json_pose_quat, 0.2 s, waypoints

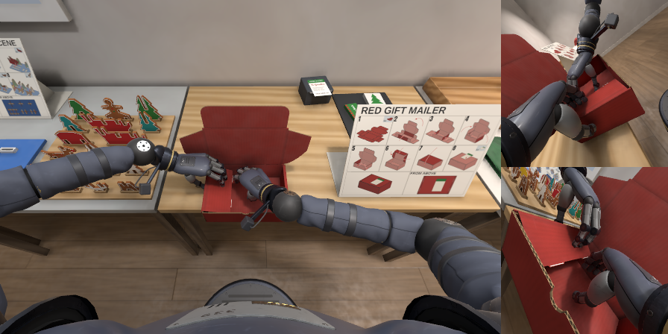R 459 21 830, 29 21 -93, 76 55 36, 52, tips 15 14 125, 21 80 125, 4 80 125, -13 80 122, -27 83 109. L 456 120 866, 1 -34 -94, -3 94 -34, 51, tips 15 -14 124, 21 -79 126, 4 -81 125, -12 -80 122, -27 -82 109. Base. Head 0 56. Camera 120 0 1449, 57 0 -82, 0 -100 0
{"right": {"position": [0.459, 0.021, 0.830], "rotation": [0.083, 0.446, 0.876, 0.162], "gripper": 0.052, "thumb": [0.015, 0.014, 0.125], "index": [0.021, 0.080, 0.125], "middle": [0.004, 0.080, 0.125], "ring": [-0.013, 0.080, 0.122], "little": [-0.027, 0.083, 0.109]}, "left": {"position": [0.456, 0.120, 0.866], "rotation": [0.001, -0.014, 0.985, -0.170], "gripper": 0.051, "thumb": [0.015, -0.014, 0.124], "index": [0.021, -0.079, 0.126], "middle": [0.004, -0.081, 0.125], "ring": [-0.012, -0.080, 0.122], "little": [-0.027, -0.082, 0.109]}, "base": [0.000, 0.000, 0.000], "head": [0.000, 0.969]}

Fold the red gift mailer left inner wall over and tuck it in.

{"right": {"position": [0.459, 0.020, 0.822], "rotation": [0.083, 0.447, 0.876, 0.164], "gripper": 0.058, "thumb": [0.015, 0.008, 0.125]}, "left": {"position": [0.457, 0.117, 0.856], "rotation": [-0.002, -0.015, 0.996, -0.086], "gripper": 0.050, "thumb": [0.015, -0.015, 0.124], "index": [0.021, -0.080, 0.126], "middle": [0.004, -0.080, 0.126]}, "base": [0.000, 0.000, 0.001]}
